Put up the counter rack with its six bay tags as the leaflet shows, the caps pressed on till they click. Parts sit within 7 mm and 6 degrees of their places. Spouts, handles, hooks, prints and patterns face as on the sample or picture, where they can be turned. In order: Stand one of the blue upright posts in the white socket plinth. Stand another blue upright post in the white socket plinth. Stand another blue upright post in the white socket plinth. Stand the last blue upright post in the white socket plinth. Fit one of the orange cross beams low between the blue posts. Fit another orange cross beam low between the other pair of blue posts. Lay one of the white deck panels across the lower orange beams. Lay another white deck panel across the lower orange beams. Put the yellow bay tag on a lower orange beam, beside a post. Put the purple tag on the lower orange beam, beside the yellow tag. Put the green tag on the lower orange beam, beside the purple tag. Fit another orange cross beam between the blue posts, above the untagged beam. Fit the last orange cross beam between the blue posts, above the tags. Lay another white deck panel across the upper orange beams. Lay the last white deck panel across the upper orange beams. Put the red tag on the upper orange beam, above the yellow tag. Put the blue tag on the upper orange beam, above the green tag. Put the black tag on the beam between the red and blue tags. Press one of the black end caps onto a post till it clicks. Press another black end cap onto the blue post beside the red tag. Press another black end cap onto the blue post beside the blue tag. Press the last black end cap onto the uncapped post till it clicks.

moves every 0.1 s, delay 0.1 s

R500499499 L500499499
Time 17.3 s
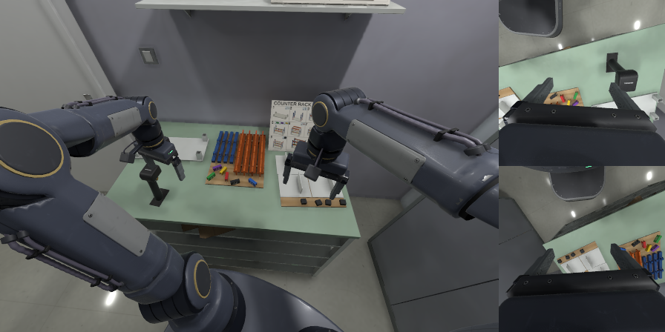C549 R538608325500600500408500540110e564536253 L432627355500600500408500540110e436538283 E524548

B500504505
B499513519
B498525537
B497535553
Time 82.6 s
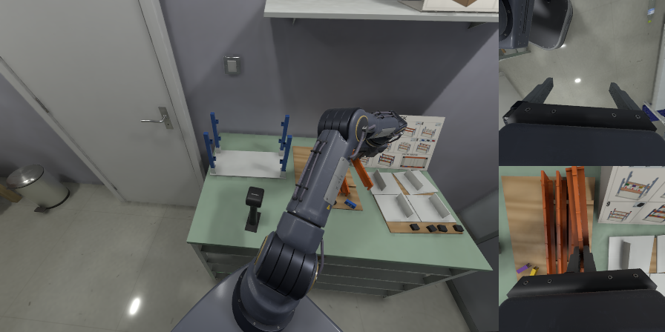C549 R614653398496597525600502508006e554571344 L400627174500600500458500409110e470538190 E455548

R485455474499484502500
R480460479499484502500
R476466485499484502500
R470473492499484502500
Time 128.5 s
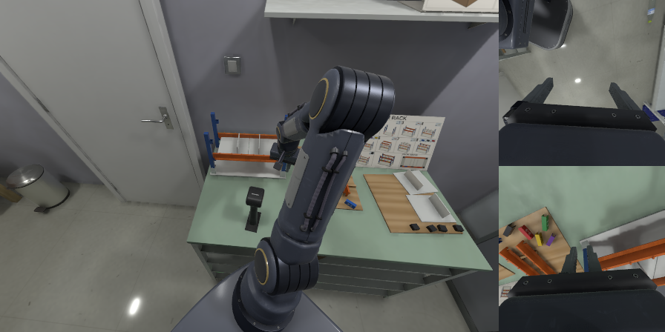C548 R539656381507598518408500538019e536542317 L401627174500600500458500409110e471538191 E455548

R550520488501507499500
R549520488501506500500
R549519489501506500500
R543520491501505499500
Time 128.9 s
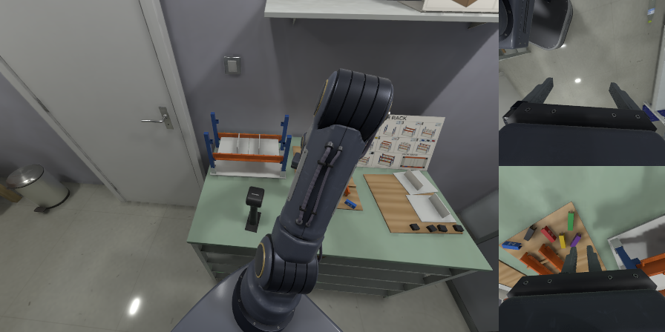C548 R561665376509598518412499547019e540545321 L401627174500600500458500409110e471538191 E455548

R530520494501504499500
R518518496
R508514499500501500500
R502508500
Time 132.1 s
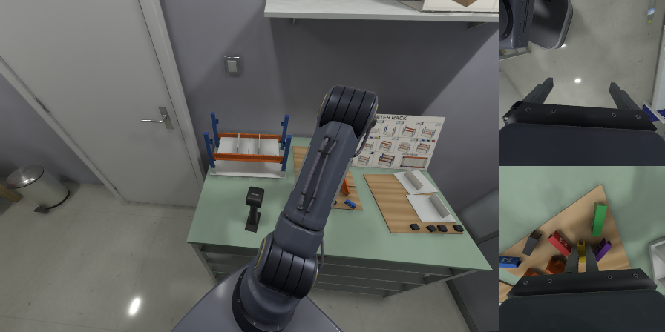C548 R571684377510598518414500551012e547557335 L401627174500600500458500409110e470538190 E455548

R499486500
R496476499500501500500
R491470499500504500500e489481481
R480470499500509500500
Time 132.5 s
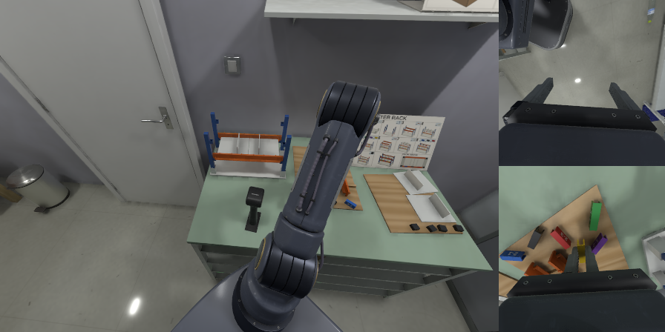C548 R569676377511598518415500553012e544551330 L401627174500600500458500409110e471538190 E455548

R470473498500513500500
R460476498500517500500
R456478498500519500500
R453479498500520500500
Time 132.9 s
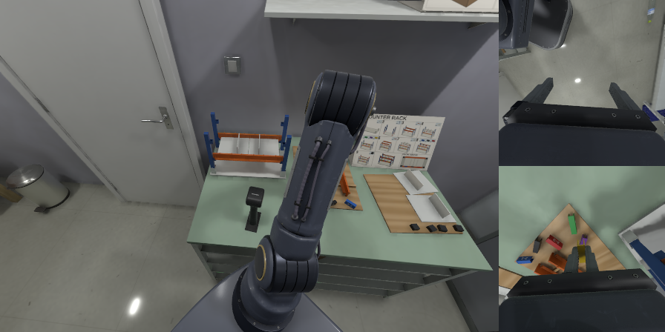C548 R554665376515598515430499571012e534544323 L401627174500600500458500409110e471538191 E455548

R452479498500520500500
R454479499500520500500
R456480501500520500500
R461481507500520500500
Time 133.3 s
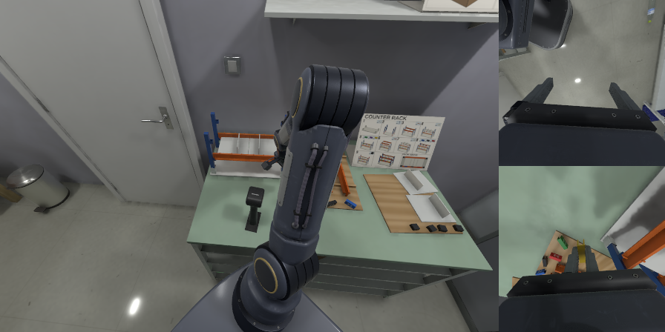C548 R535657375519598510453500588012e527541318 L401627174500600500458500409110e471538191 E455548

R467481514500521500500
R475482521500520501500
R480483528500520501500
R488484536500520500500
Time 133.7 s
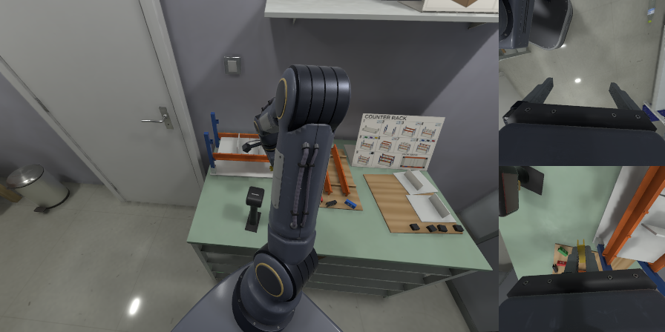C548 R523649384520598504481500598012e520542322 L401627174500600500458500409110e471538191 E455548

R494486541500520500500
R498494536501516500500
R499501527501511500500
R500507514501505500500
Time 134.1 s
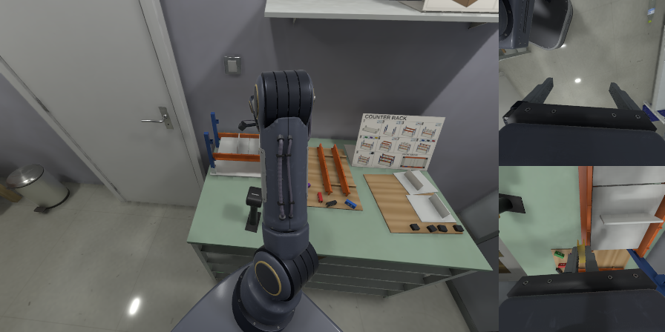C549 R521646398521598499504500600012e513549332 L401627174500600500458500409110e471538190 E455548

R501509505500502500500
R501506500
hold
hold
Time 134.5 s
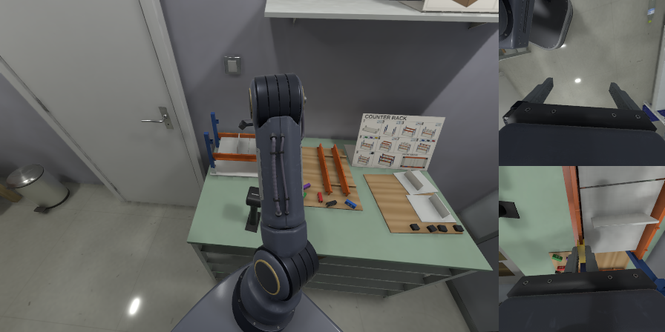C549 R522649400521598499506500600012e511551334 L401627174500600500458500409110e471538190 E455548

R500499499
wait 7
R501501499
R501502499
R500505499
R499507500
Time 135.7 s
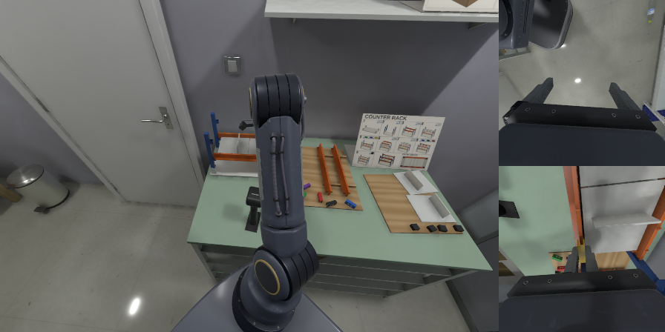C549 R522650400521598499506500600012e511551334 L401627174500600500458500409110e471538190 E455548

R500506500
R500504499
hold
R500500499
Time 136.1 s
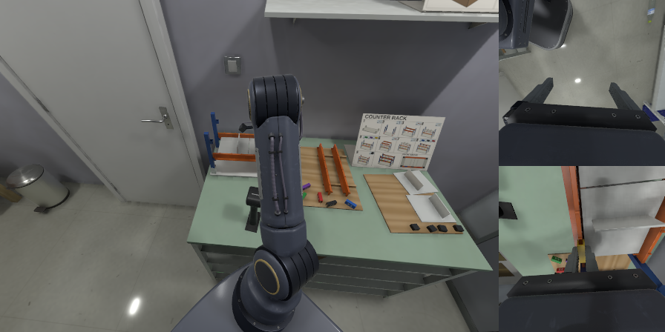C549 R522652400521598499506500600012e511552335 L401627174500600500458500409110e471538190 E455548

hold
hold
R500502499
R500505499
R500507500
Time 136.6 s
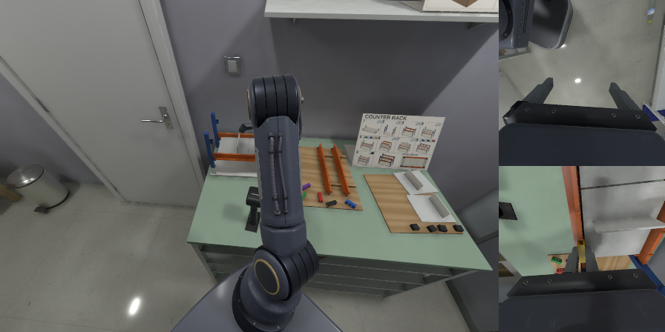C549 R522653400521598499506500600012e510552336 L401627174500600500458500409110e471538190 E455548

R501507500
R501504499
hold
hold
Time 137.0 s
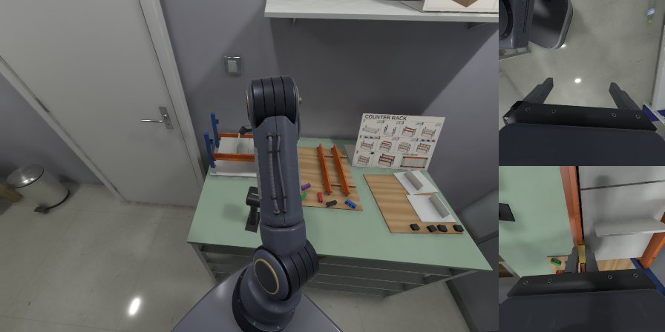C548 R522655400521598499506500600012e510553337 L401628174500600500458500409110e471538190 E455548

hold
R500501499500500500513
hold
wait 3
R501499499
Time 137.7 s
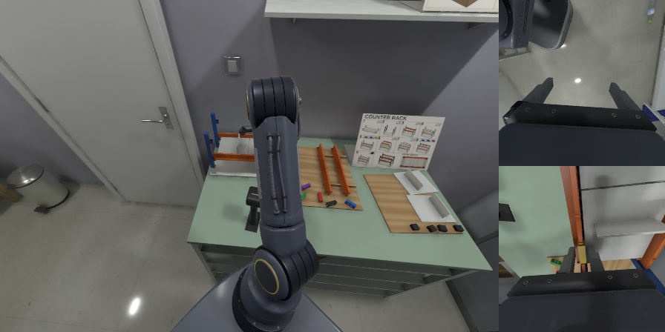C549 R521656400521598499506500600025e510553337 L401627174500600500458500409110e471538190 E455548

R501495499
R500488500
R497482499501498500500
R495480496501495500500
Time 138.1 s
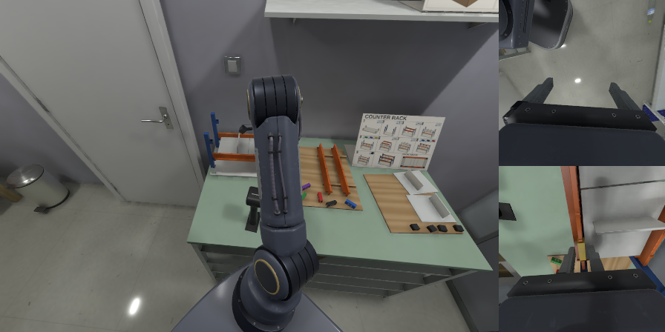C549 R521652400521598499505499600025e511551335 L401627174500600500458500409110e471538190 E455548

R494482492501490500500
R496487487501485500500
R504494480499482500500
R516498471496482500500
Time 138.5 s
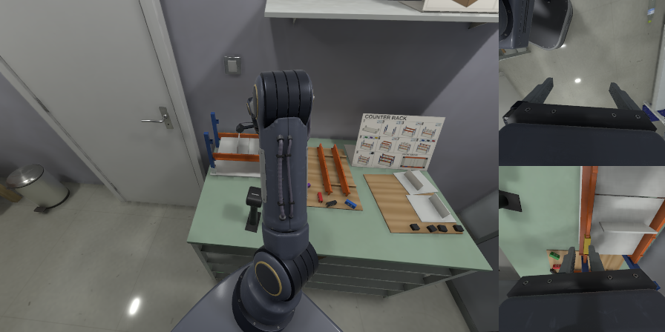C548 R520646395520598504486499599025e515546327 L401627174500600500458500409110e471538190 E455548

R527503467494482500508
R533510469495482501500
R536517472498482502500
R538521475499483503500
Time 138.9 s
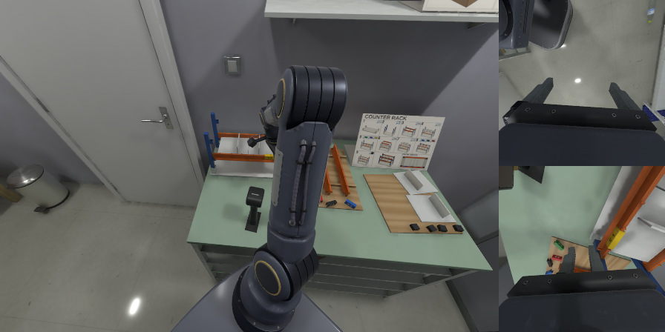C548 R533650382518598504460504591033e525542320 L401627174500600500458500409110e471538190 E455548

R538523480500486504500
R540525488499490505500
R541525497498496507500
R542525507497502508500
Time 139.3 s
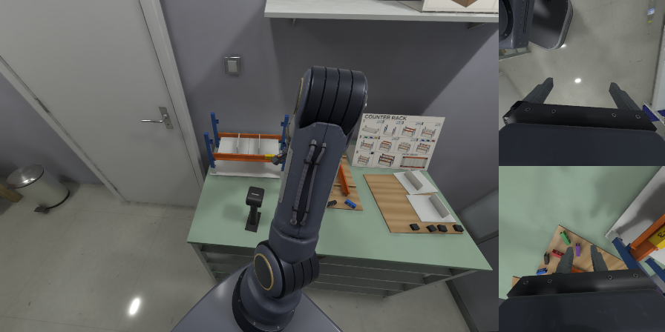C548 R549661377510599504447502585033e531544324 L401627174500600501458500409110e471538191 E455548

R539525511497506508500
R530525511498506507500
R518521507499504505500
R507515502
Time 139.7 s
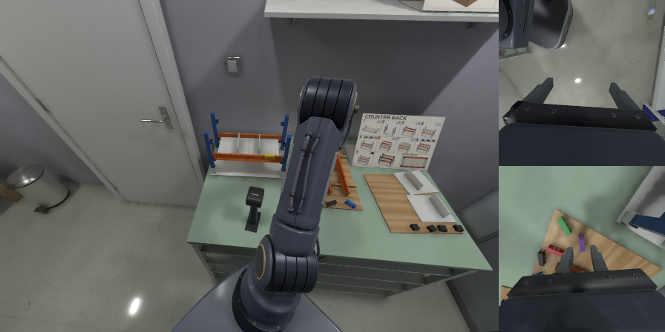C549 R562671381500600500453500588033e536554336 L401627174500600500458500409110e470538190 E455548

R501509500500501500500
hold
R500500499
hold
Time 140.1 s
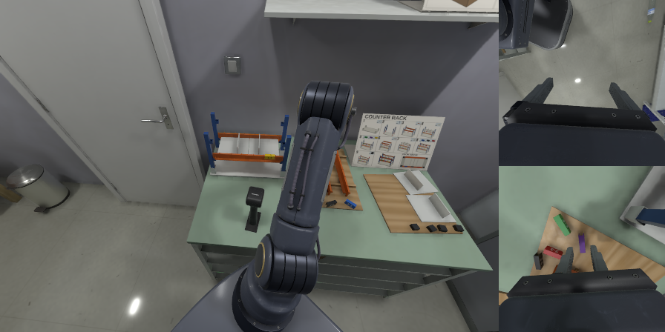C548 R563674381500600500454500589033e537555337 L401627174500600500458500409110e471538190 E455548

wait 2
R500503500
R500508500
R500514500
R500517500
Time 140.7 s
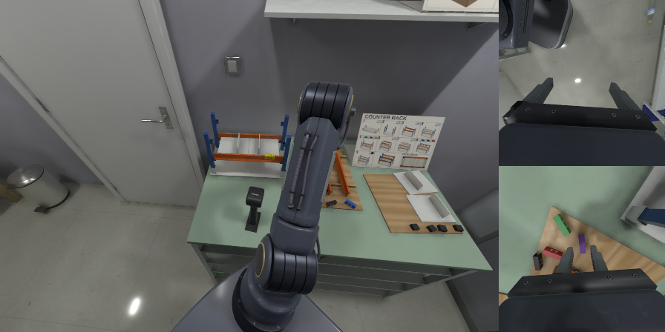C548 R563676381500600500454500589033e537557339 L401627174500600500458500409110e471538190 E455548

R499518500
R499517500500500500467
R500512499
R500507499
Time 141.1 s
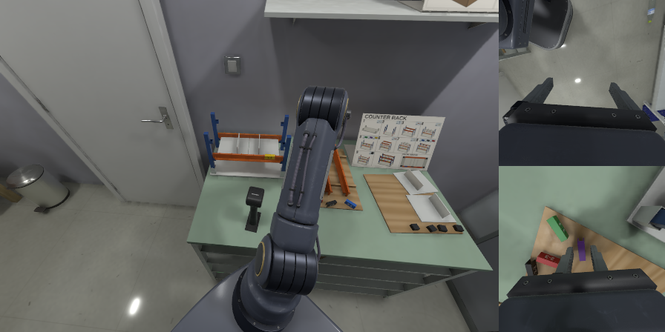C549 R563684381500600500454500589033e538562343 L401627174500600500458500409110e470538190 E455548

hold
hold
hold
hold
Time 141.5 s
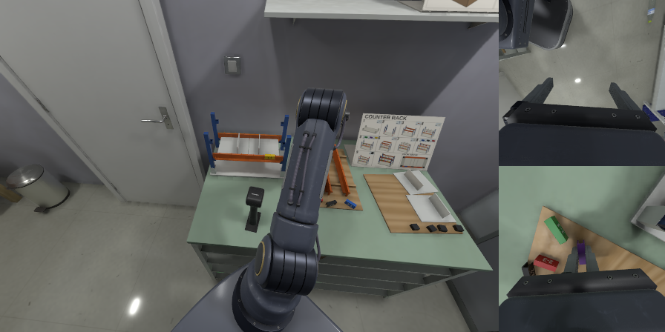C549 R563685381500600500454500589012e538562344 L401627174500600500458500409110e471538190 E455548

hold
hold
R500493500
R499486500
R496476499500501500500
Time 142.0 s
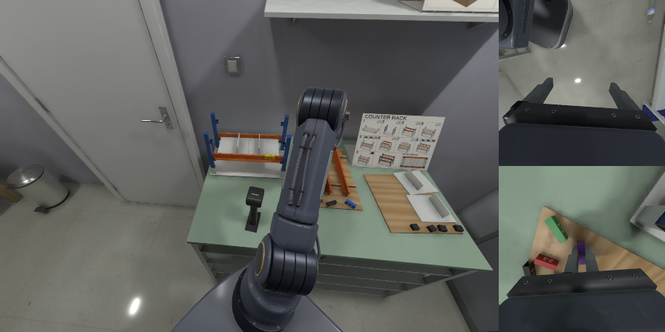C549 R563682381500600500454500589012e537560342 L401627174500600500458500409110e470538190 E455548

R490470497500502500500
R478469495500504500500
R466472492500507500500
R455475491500509500500
